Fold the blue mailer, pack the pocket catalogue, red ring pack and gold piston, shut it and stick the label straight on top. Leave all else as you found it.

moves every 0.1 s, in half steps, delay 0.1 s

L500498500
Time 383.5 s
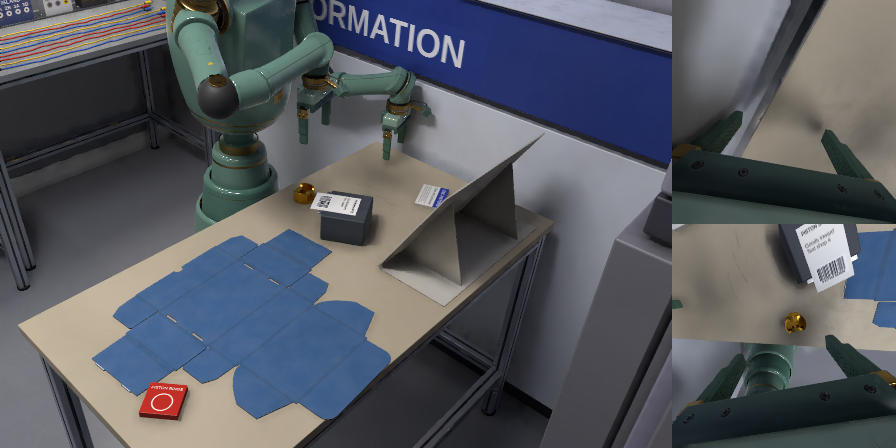C536 R495694617501600500456500410110e444648566 L554739679500600501457501410110e496699719

L495474485497500492500e496504504
L489434461490500478500e488506505
L484408446485500468500e486506504
L481402440484500467500e497502503
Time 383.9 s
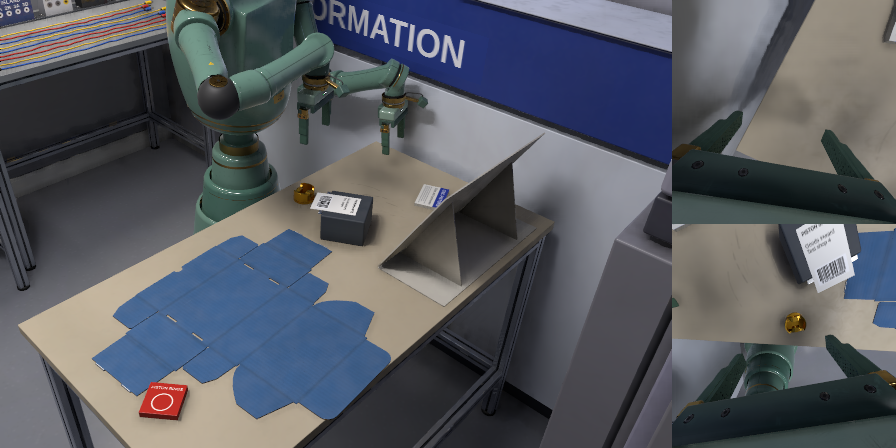C536 R496694617501600500456500410110e444648566 L553729673511599496457501410110e494699719

R499498501 L480404442483500468500e503498497
L482402442484500467500e505494488
L486428455489500477500e509492490
L493466481494500489500
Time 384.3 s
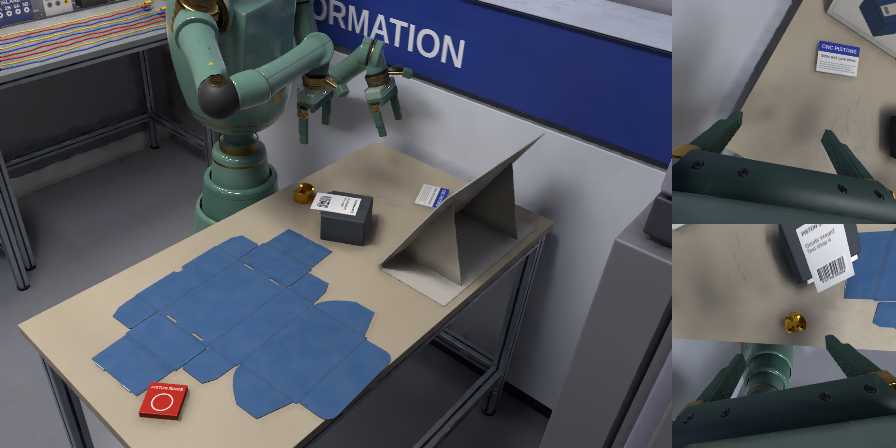C536 R495694617501600500456500410110e444648566 L549709661535592484457501410110e494699718

hold
hold
L500500500
Le507498504
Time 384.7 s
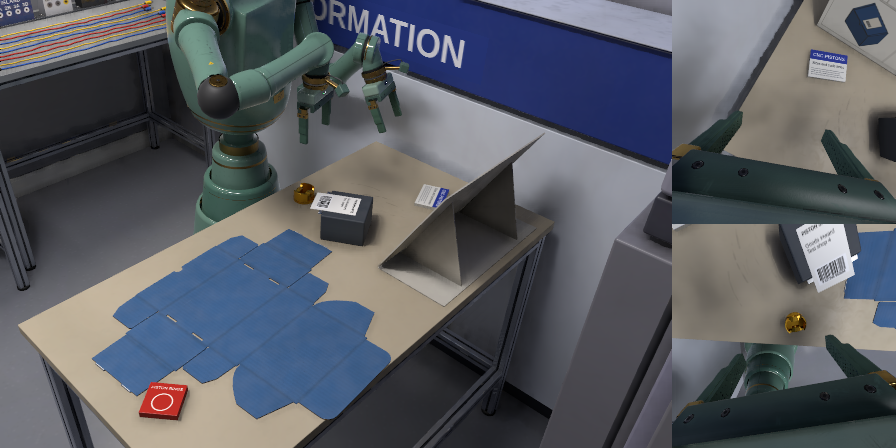C536 R496694617501600500456500410110e444648566 L548707660537591483457500410110e495699718

Le521498513
Le529496518
hold
hold
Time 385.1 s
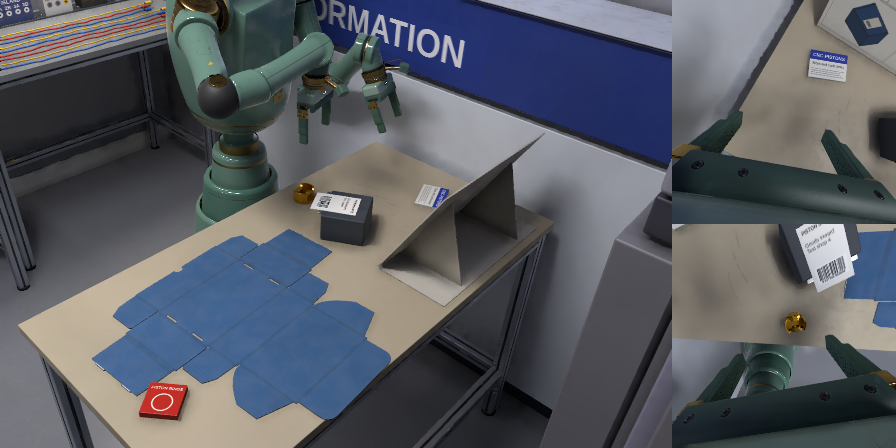C536 R496694617501600500456500410110e444648566 L549707660537591483457501410110e499698721

hold
hold
B499497499
B499492498
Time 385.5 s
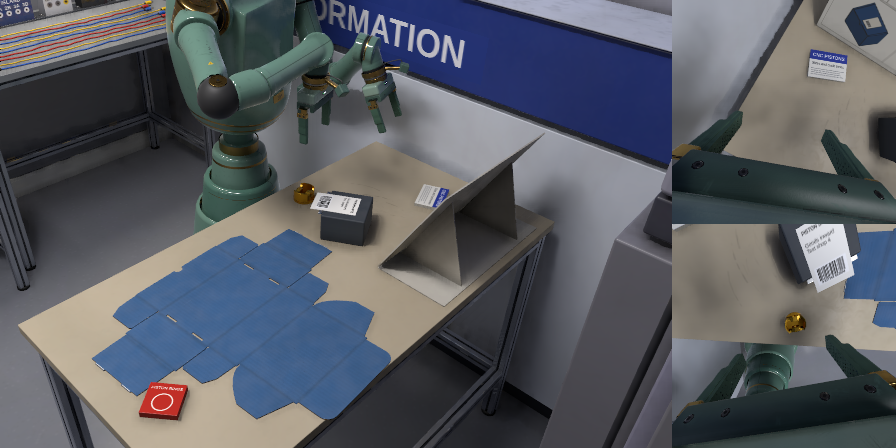C536 R495694617501600500456500410110e444648566 L548707660537591483457500410110e499698721

B498487498
B497482497
B496478496
B495474495
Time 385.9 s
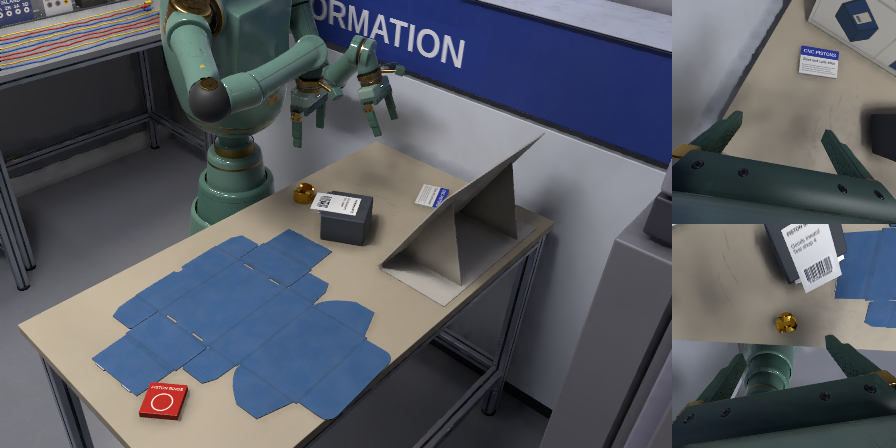C536 R491694612501600500456500410110e440648562 L544707653537591482456500410110e496698716

B494470494
B494465493
B493462493
B492459492
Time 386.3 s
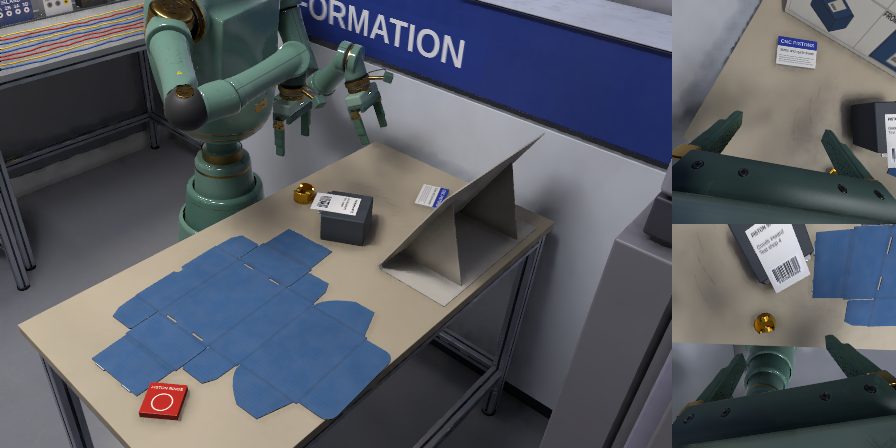C536 R479694597501600500454500411110e426648548 L534707638536591482454500411110e486698700

L497498500 B492456491
B492454491
B491451491
B491450491
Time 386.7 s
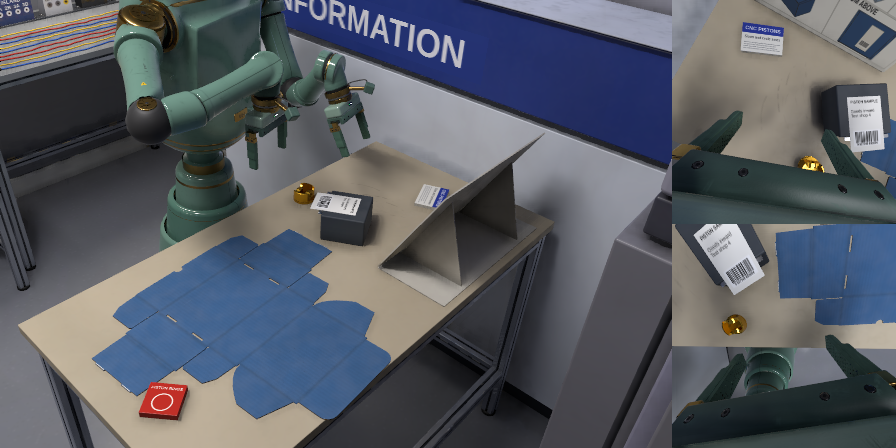C536 R464694579501600500451500413110e410648532 L520707618536591481452500412110e474698682

B491449490
B490448490
B490447490
B490447490
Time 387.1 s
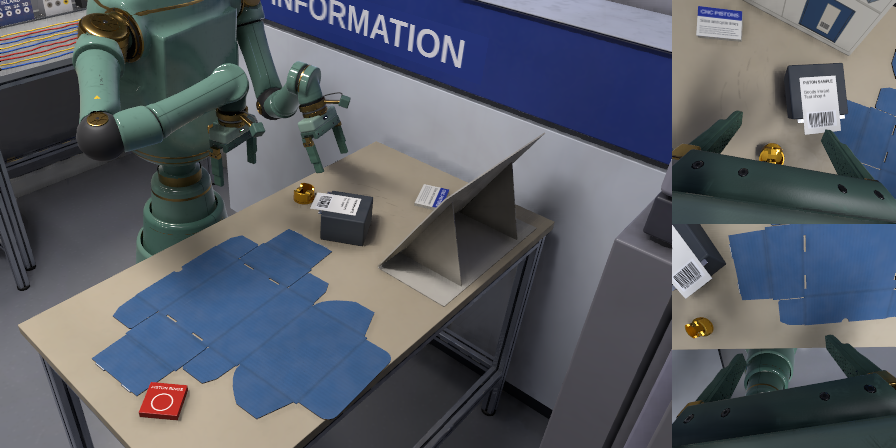C536 R449694563501600500449500414110e396648518 L506707600535591480450500414110e463698668

B490448490
B491449490
B491451490
B491453491
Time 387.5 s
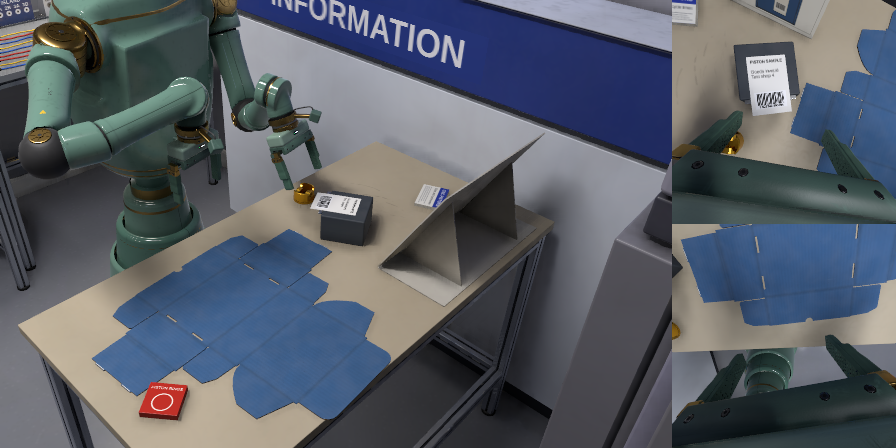C536 R431694543501600500446501416110e377648501 L489707579535591479447500415110e449698648

B492455492
B493458492
B493461492
B493464493
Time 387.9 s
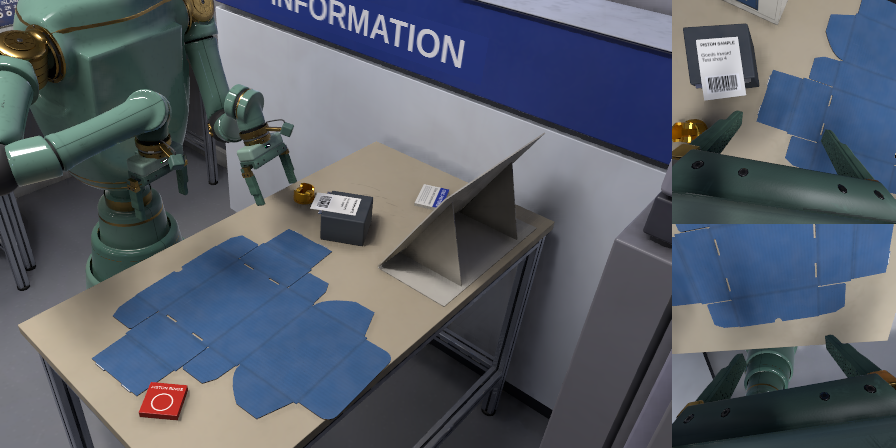C536 R416694528501600500444501417110e360648486 L474707562534591478445500417110e435698632

B494468494
B495472494
B496476495
B496480497
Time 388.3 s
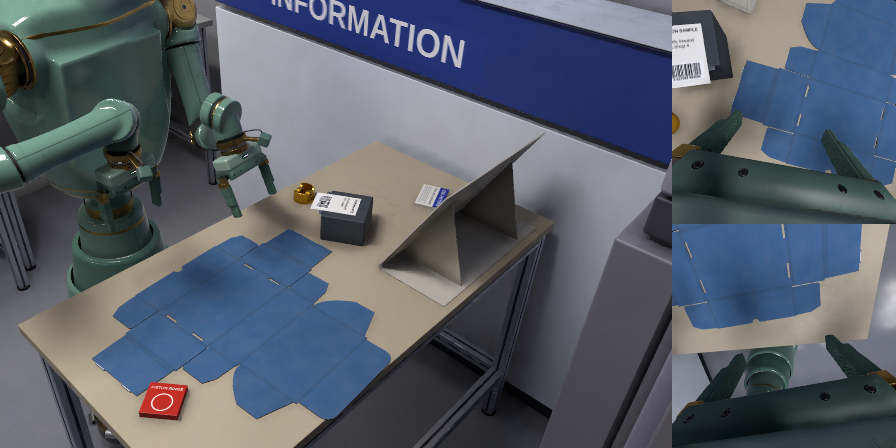C536 R404694516501600500443501418110e345648474 L462707549534591477443501418110e424698618

B497485497
B498490498
B499494499
hold
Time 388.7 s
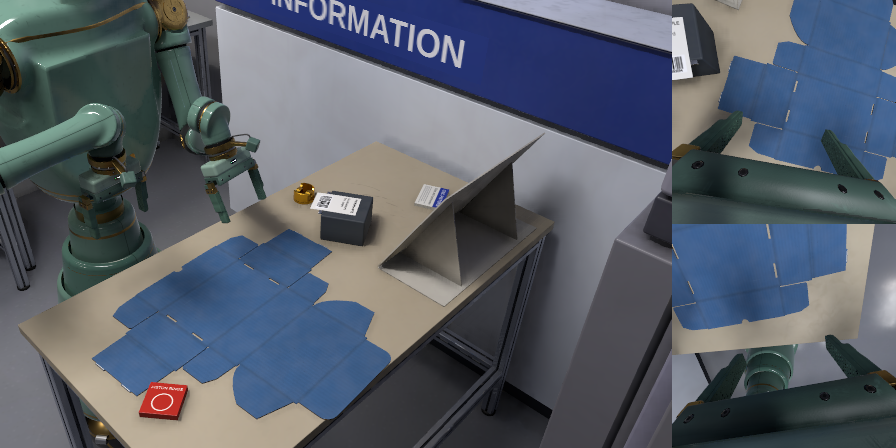C536 R399694512501600500442501419110e340648471 L458707545534591477443500418110e420698614

hold
hold
L500498500
L502498491500506500500e519494503
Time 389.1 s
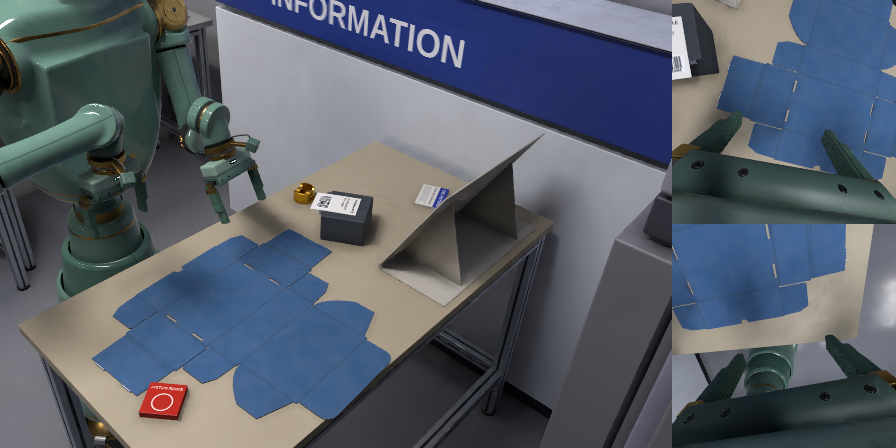C536 R399694512501600500442500419110e340648471 L459707545534591477443500418110e420698614

L509496481499514499500e547486510
L518494476499520499500e578474518
L529496480501524501500e603458525
L542498495507522507500e620438534
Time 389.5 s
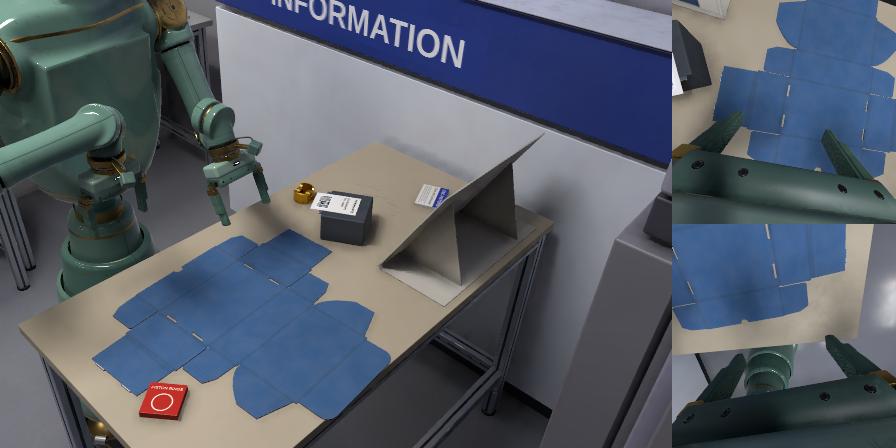C536 R399694512501600500442500419110e340648471 L461706541532591473434501425110e430695616

L560500516511516512500e626418545
L576496541511506518500e621404557
L587486562511494521500e606396565
L589474571507484522500e586396566
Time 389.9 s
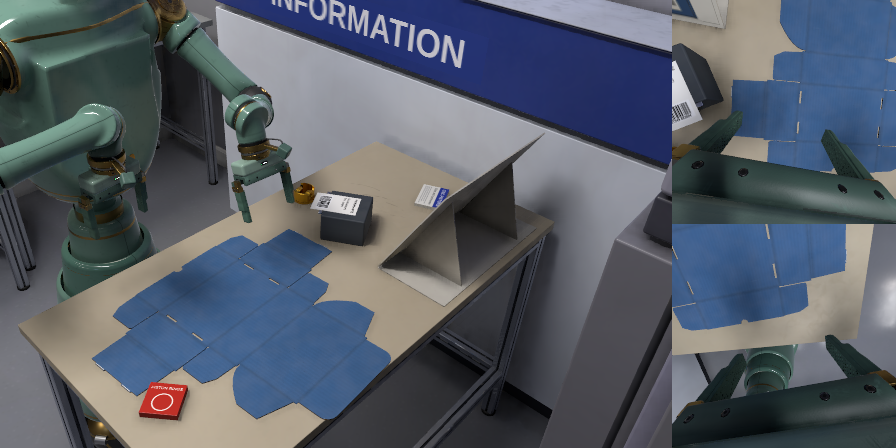C536 R400694512501600500442500419110e340648471 L476706546521595479428500430110e456679624

L583466572503478521500e566404564
L569468561501478517500e543424554
L546472544499482513500e525448538
L524482524499488507500e511472521
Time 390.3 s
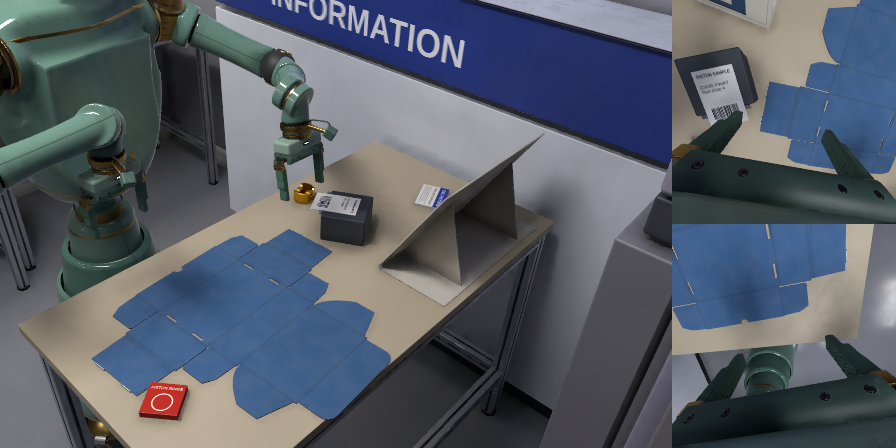C536 R400694512501600500442500419110e340648471 L492699560511598483440493420110e470659637

Le505490507
hold
hold
hold
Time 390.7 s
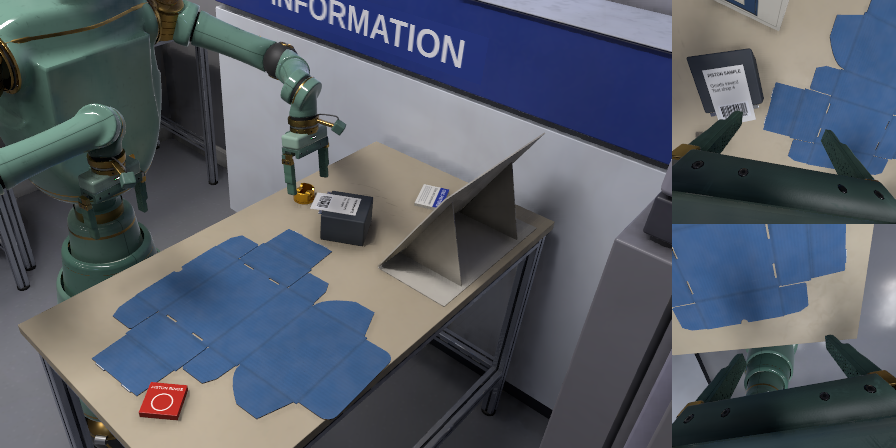C536 R400694512501600500442500419110e341648471 L494698562509598483443491418110e472655640

hold
hold
hold
L497498500
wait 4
R500500503503500500500
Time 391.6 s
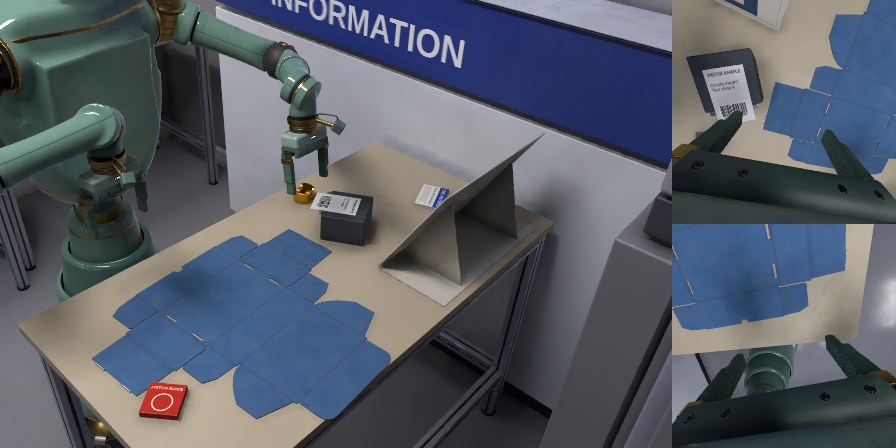C536 R400694512501600500442500419110e341648471 L494698562509598483443492418110e472655640

R500502508506502500500
R502504515508504500500e500500500
R504506525514508499500
R506506532518510500500e499504501
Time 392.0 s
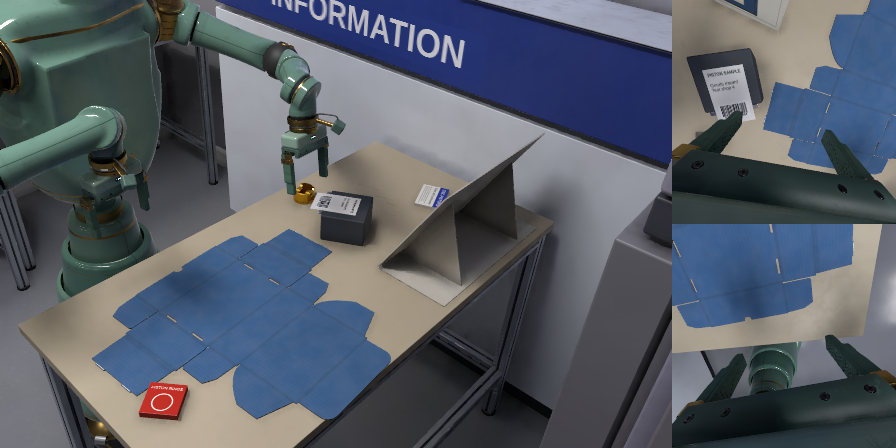C536 R400695516501600507439506421110e340649471 L494698562509598483443492418110e472655640

R508506539524512500500e499502501
R510504546530516500500e497504500
R510502555536520502500e499508501
R515496561541526505500e497510503
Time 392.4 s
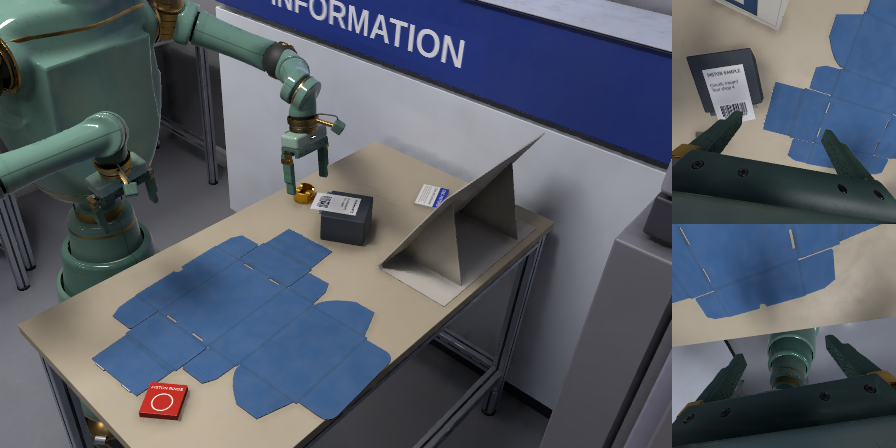C536 R403696525503596528431522431110e340650471 L494698562509598483443492418110e472655640

R519490568546530506500e497512503
R524482572551536508500e495514503
R532472572557544511500e495514503
R541460568562550515500e493514502
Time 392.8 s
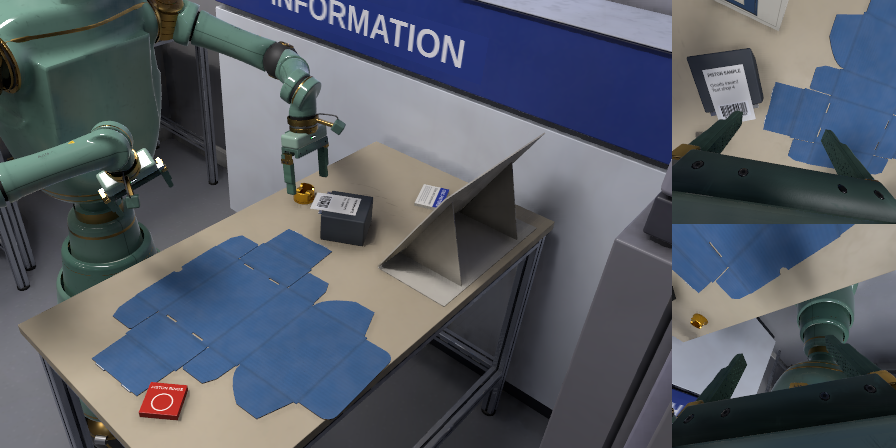C536 R407693539508583556416536458110e341652472 L494698562509598483443492418110e472655640

R549450560566556522500e493516505
R561442546571560529500e493518505
R574438528576566533500e490518505
R587438505579572538500e492520506
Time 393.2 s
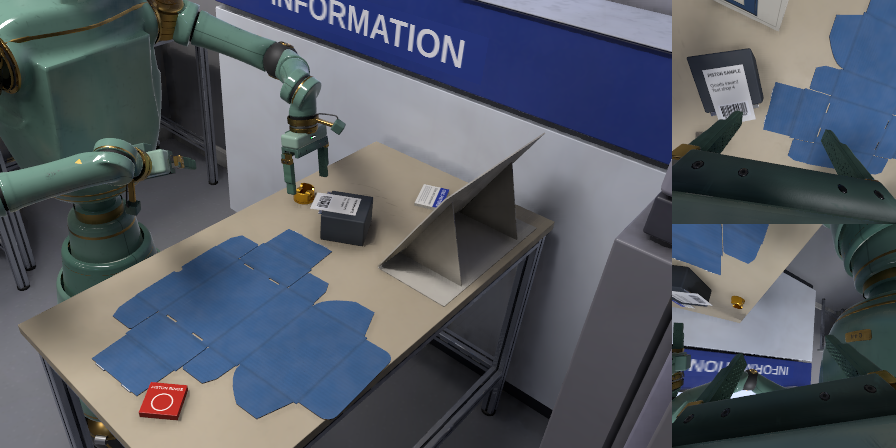C536 R422681551530545584405522522110e340656473 L494698562509598483443492418110e472655640

R597444479580574545500e492518506
R602458452584578550500e492520506
R603476423585580555500e492520506
R600496397588582557500e493522507
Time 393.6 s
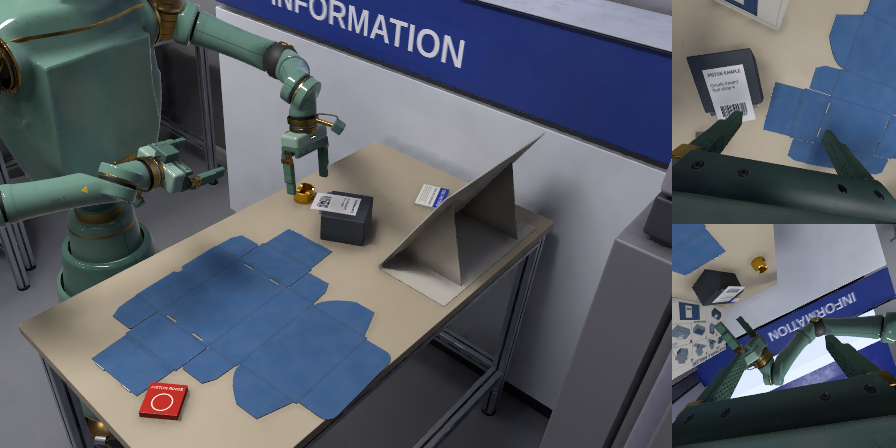C536 R440672543562515577429470563110e339658474 L494698562509598483443492418110e472655640

R600510372591584557500e499520510
R592522354595586555500
R583534341599588554500
R564544338602588548500
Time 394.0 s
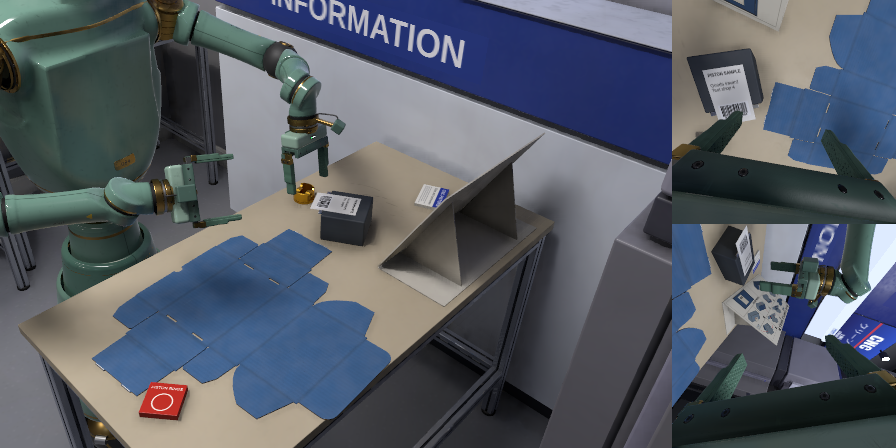C536 R463676510596509527500406534110e341662476 L494698562509598483443492418110e472655640

R543556343603590544500e525516511
R519570359601588540500e525512511
R496578378595586534500e526510513
R476586401591584533500e526510513
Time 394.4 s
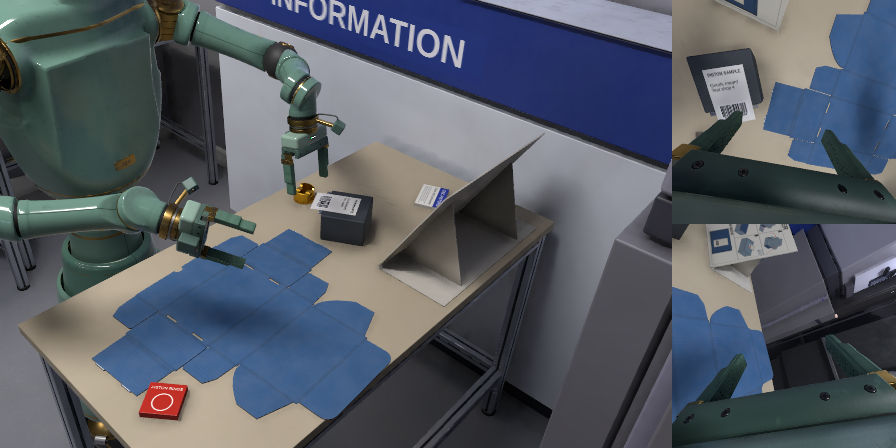C536 R468690479592535481522416451110e346665478 L494698562509598483443492418110e472655640

R462590423584582532500e525510511
R451584443577580531500e525508511
R444574464567574530500e525504511
R442566483560568529500e522504511
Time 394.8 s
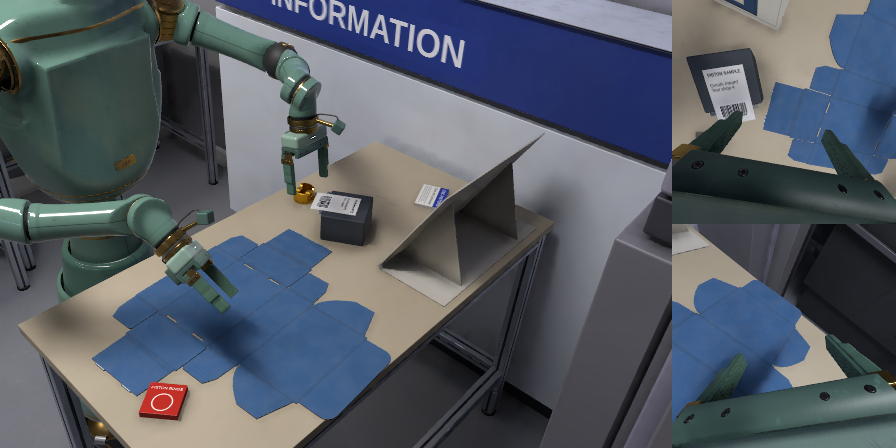C536 R460707467567566466497457410110e350666480 L494698562509598483443492418110e472655640

R443558495554562527500e520504510
R445548505545556527500e519502509
R451536510537550525500
R457528515531542522500
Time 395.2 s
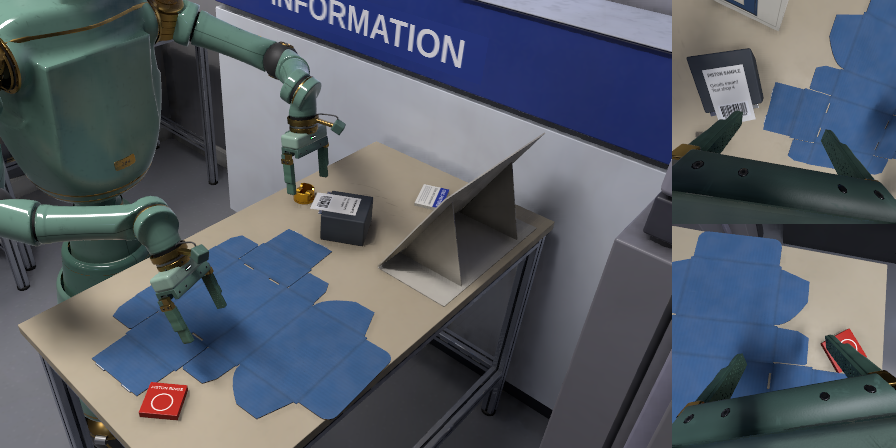C536 R448719467539588473461489409110e353667482 L494698562509598483443492418110e472655640

R461520516528536520500
R470514516522528517500
R475510513516522515500
R481506510512516511500
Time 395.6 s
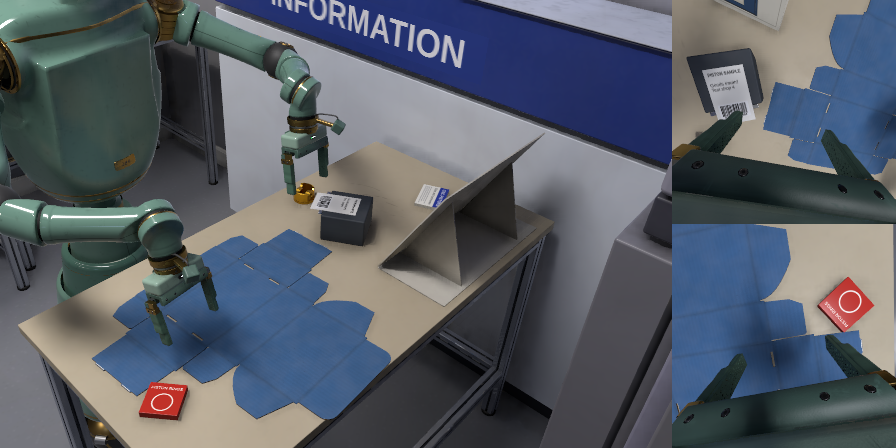C536 R440724471519597484439499421110e357667483 L494698562509598483443492418110e472655640

R489502506507510507500
R495500503
hold
R499500501
hold
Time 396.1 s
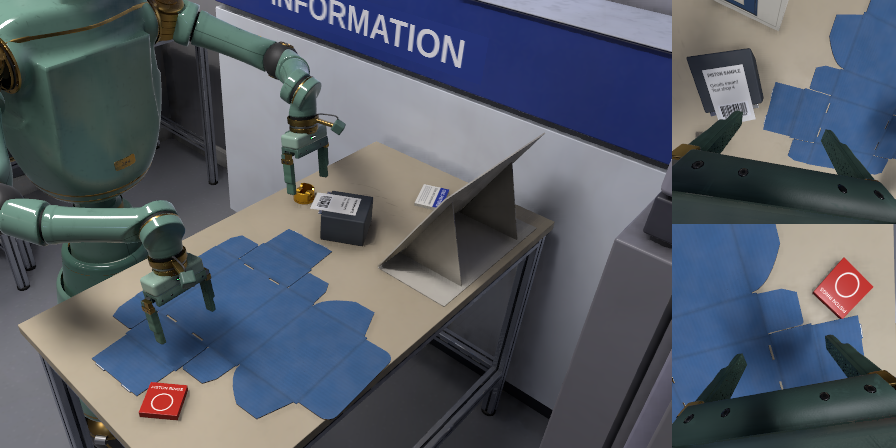C536 R438724471516598487435500424110e357667483 L494698562509598483443492418110e472655640

hold
R499536501500500500493
R499570501500500500489
R500574500
R499560499
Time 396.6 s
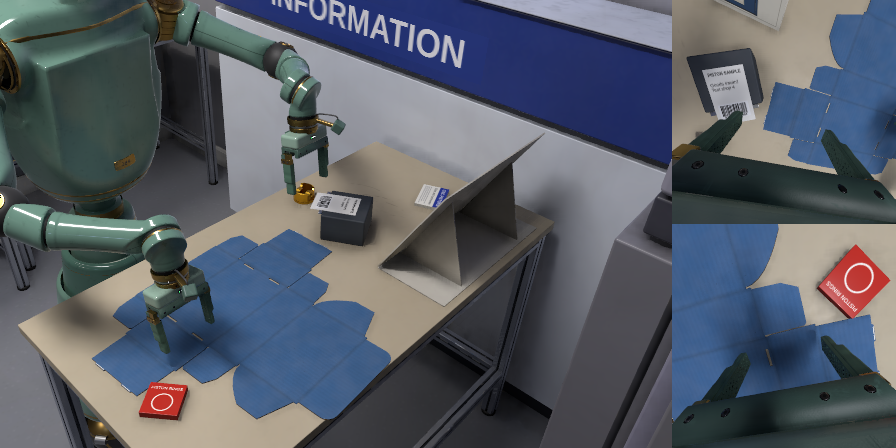C536 R438734471515598487435500424099e358670486 L494698562509598483443492418110e472655640

R497540500499498499500
R499522501
R500508500
hold
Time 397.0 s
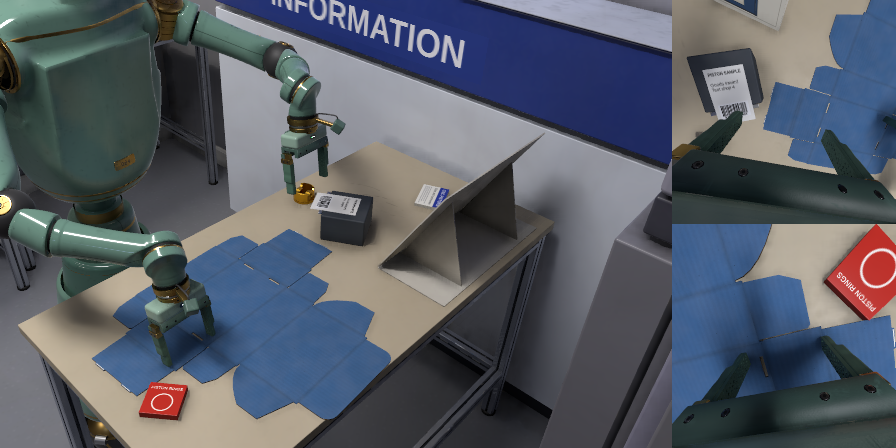C536 R438740471516598487436500423099e359673488 L494698562510598483443492418110e472655640

hold
hold
R499508501
R495506506
R485506514500498500500
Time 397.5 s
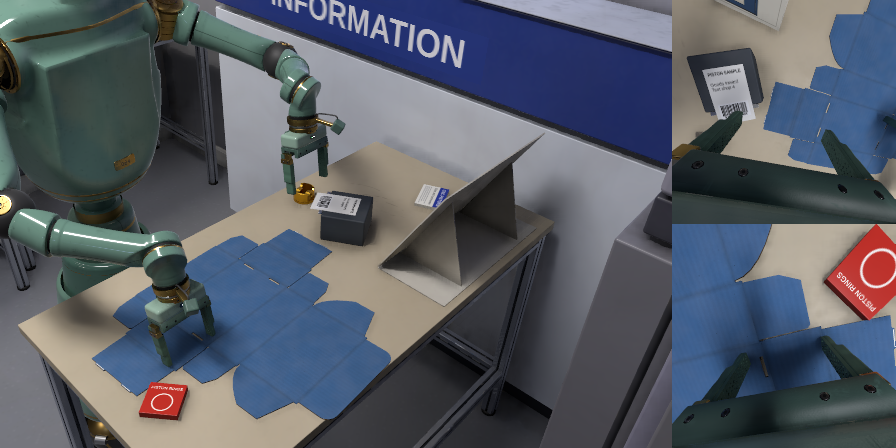C536 R438741471516598487436500423099e359673488 L494698562509598483443492418110e472655640

R465508533500494500500
R446510551500490503500
R440514559501488501500
R442516556501486501500
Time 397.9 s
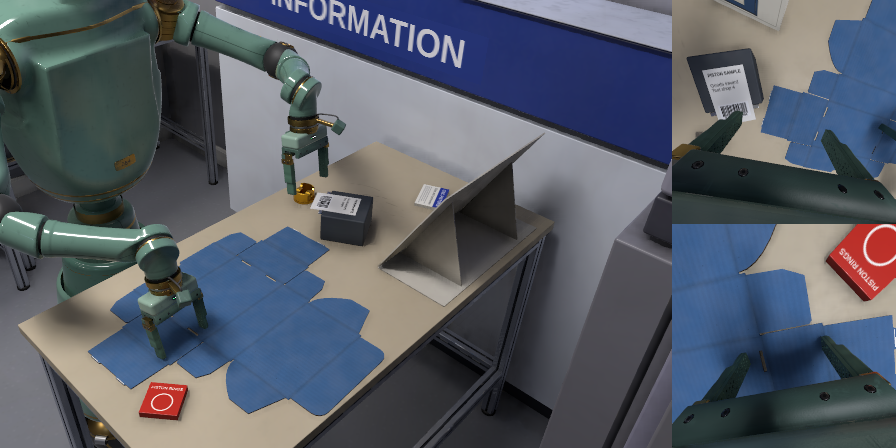C536 R431740479518597487440500420099e348676485 L494698562509598483443491418110e472655640

R452518548502490504500
R462518536503492505500
R476518521
hold
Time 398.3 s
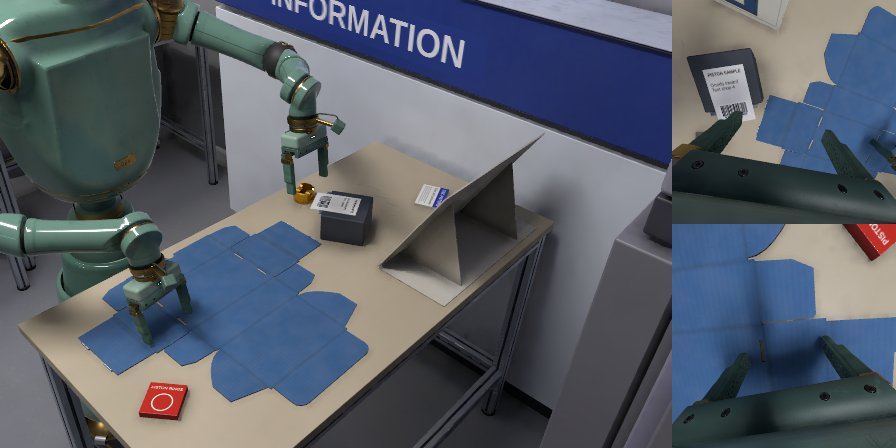C536 R424740487519597488445500417099e342676484 L494698562509598483443491418110e472655640

hold
hold
R493516505
R495512503500496503500
R500510497500488503500
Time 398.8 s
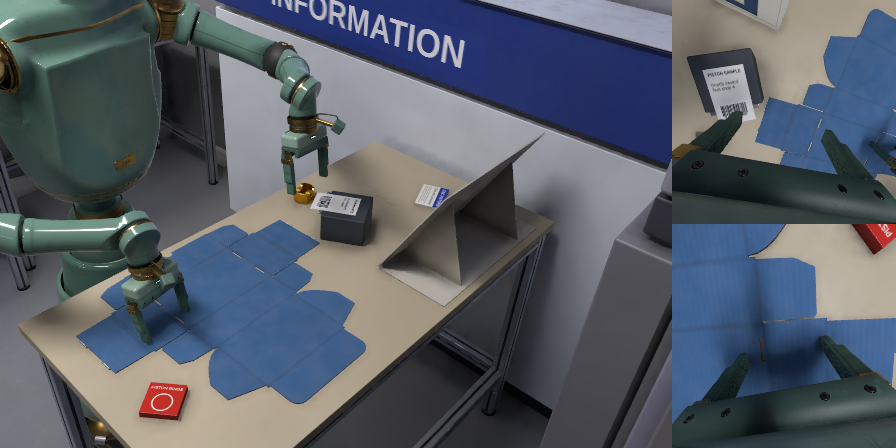C536 R423741487519598488445500416099e342676484 L494698562509598483443491418110e472655640

R509508490500478503500
R515506484501474501500
R516504482500476500500
R515502484500480500500
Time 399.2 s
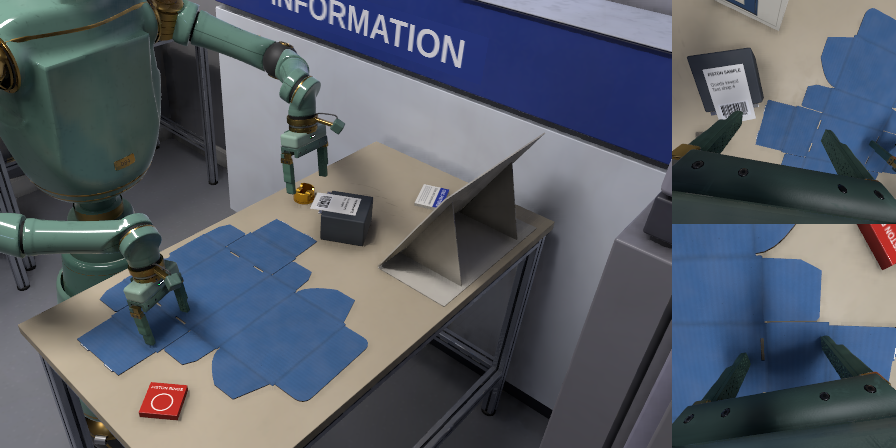C536 R425740485519598491458500409099e344675484 L494698562509598483443492418110e472655640

R509502490500486500500
R505502494500492500500
hold
hold
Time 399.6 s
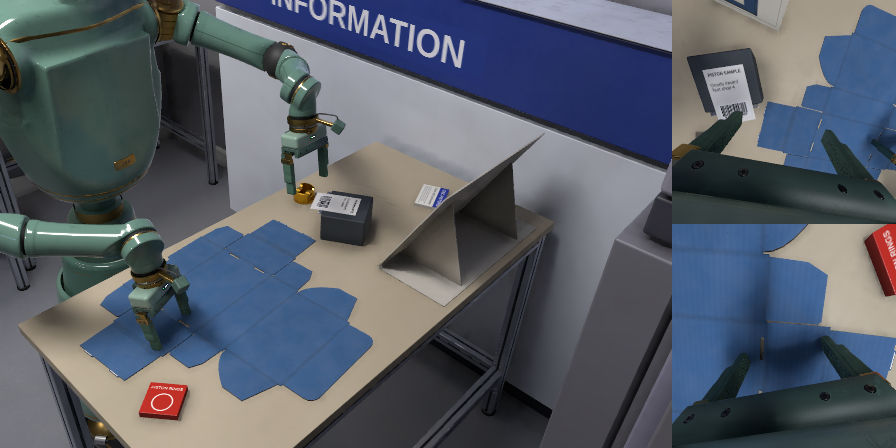C536 R427740483519598493466500406099e345675484 L494698562509598483443492418110e472655640

hold
R500472500 L497534465500502500483
R504448496501502499488 L494568428500504500466
R517454475503512500500 L492580415500504500500
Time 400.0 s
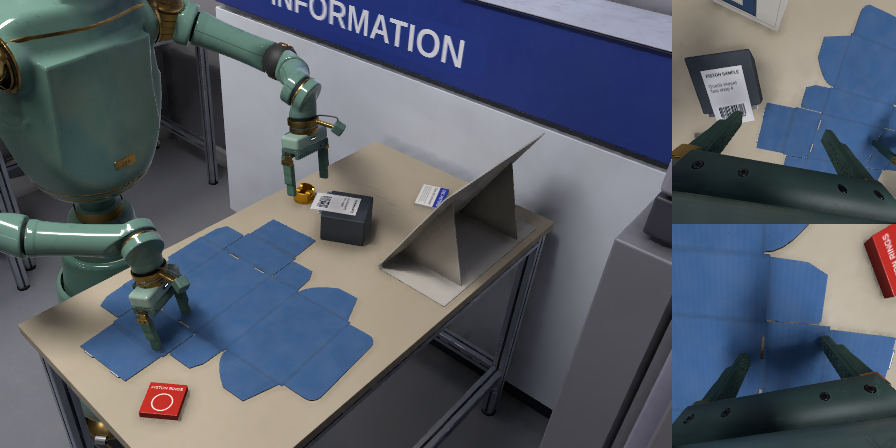C536 R427738483519598493466500406099e345674483 L494700559509598483443491418104e471657637

R527474460506520500486 L491580417499502499485
R537490453507524498500 L493584421499502499500
R540504450508526500487 L493584430499504499500
R539508447508528500500 L494584452
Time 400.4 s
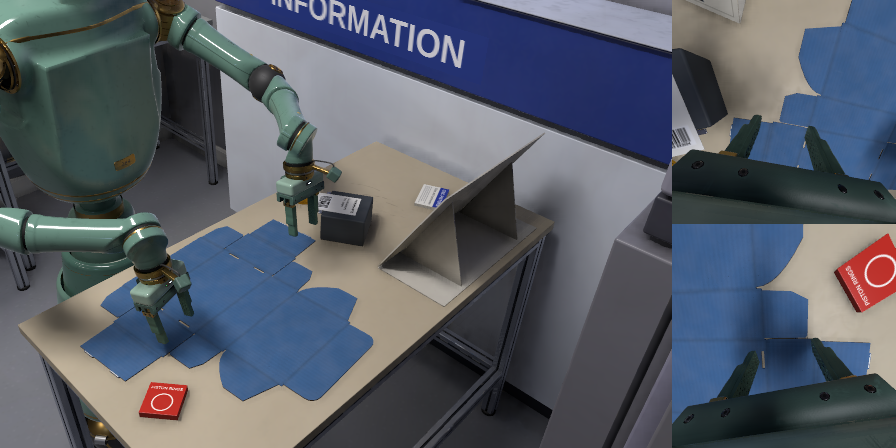C536 R433732476519598494455504411073e350671483 L492718541508598483441491420061e464663618

R537506450507526498500 L497578479
R522502472503516497500 L500548497
R508498491
L499500501
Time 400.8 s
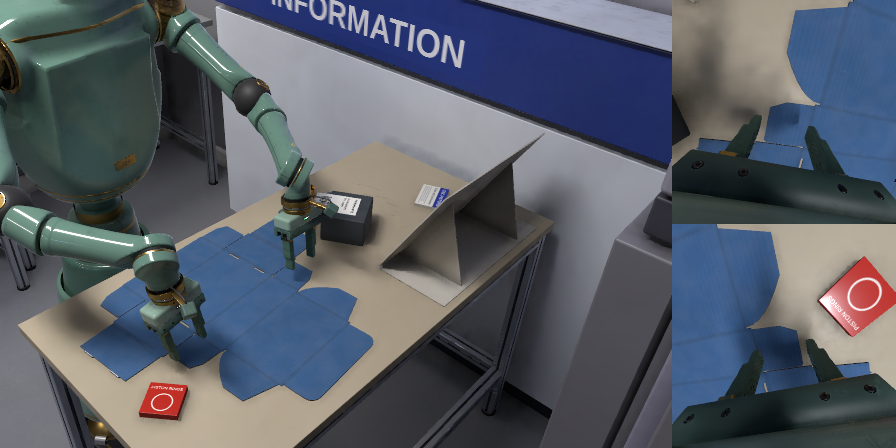C536 R440734466519598497440509420060e359669486 L491734534508598483440491421061e457667608

hold
hold
hold
L501500501
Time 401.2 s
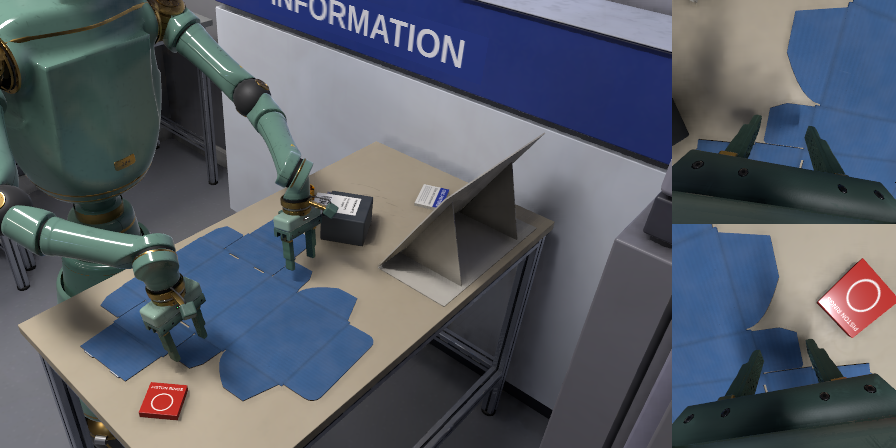C536 R440734466520598496440509420060e359669486 L491734535508598483440491421061e457667609

hold
L500500500
hold
hold
R500520500 L500522503
